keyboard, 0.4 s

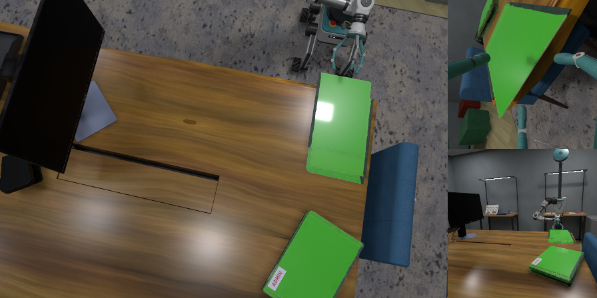R 576 1381 733, -19 37 -91, 8 93 36, 107, tips 0 -61 200, 51 30 199, -52 30 200. Base. Camera 1418, 1 97 25, 100 -1 0

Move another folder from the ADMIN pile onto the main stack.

> a6 f14 s27 k2 j1 x34 thumb 0 15 -1 index -13 -7 0 middle 12 -7 0
